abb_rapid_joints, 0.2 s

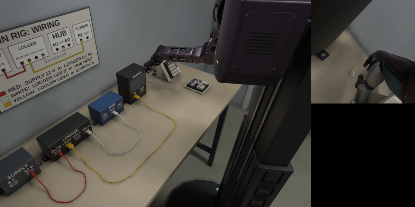R joints -2 35 13 73 12 -48 18, 391 -519 55, -12 -18 -98, 85 -53 -1, 15, tips 14 20 90, 14 59 92, 5 37 62, -8 34 56, -18 33 50. Torso joints 836. Base. Camera 228 583 730, 9 -77 -63, -99 -12 0
MoveAbsJ [-2.0,34.6,12.8,72.9,11.8,-48.3,17.6], vmax, fine, tool0;
g_MoveTo 15.5;
Set_thumb [14.0,19.8,90.4];
Set_index [14.2,59.2,92.0];
Set_middle [5.4,36.7,62.1];
Set_ring [-8.5,33.5,55.8];
Set_little [-18.2,33.1,49.6];
Set_torso [836.4];
Set_base [0.0,0.0,0.0];

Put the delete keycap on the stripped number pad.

MoveAbsJ [-0.8,33.7,12.1,67.8,11.3,-43.6,17.0], vmax, fine, tool0;
g_MoveTo 15.9;
Set_middle [5.4,36.7,62.2];
Set_ring [-8.4,33.9,55.5];
Set_little [-18.0,33.1,49.6];
Set_base [0.0,-0.1,0.0];
